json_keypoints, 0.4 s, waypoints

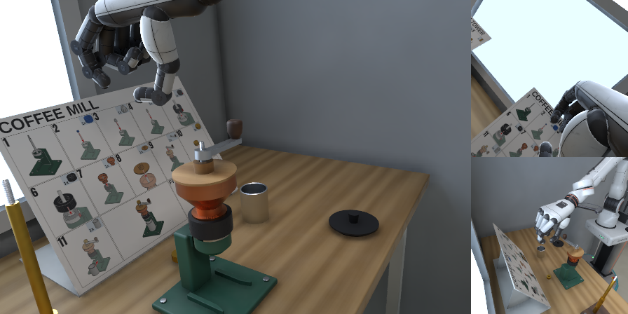R 729 253 1069, 38 6 -92, 85 38 38, 23, tips 24 36 154, 24 98 156, 9 62 105, -14 57 94, -31 55 85. Base. Camera 231 577 1168, 62 -70 -35, -77 -64 -8
{"arm": {"points": [682.5, 245.7, 1179.4, 710.3, 245.0, 1060.7, 746.8, 261.3, 1077.0], "thumb": [24.2, 35.6, 154.3], "index": [24.0, 97.8, 156.1], "middle": [8.7, 62.2, 105.4], "ring": [-13.8, 57.0, 94.0], "little": [-30.6, 55.2, 84.7]}, "base": [0.0, 0.0, 0.000]}

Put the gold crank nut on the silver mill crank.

{"arm": {"points": [693.2, 214.6, 1105.7, 711.8, 215.1, 985.2, 737.9, 246.9, 997.0], "thumb": [23.4, 35.7, 153.9], "index": [24.0, 97.6, 156.1], "middle": [8.7, 62.3, 105.4], "ring": [-13.8, 57.5, 93.5], "little": [-30.5, 55.6, 84.5]}}
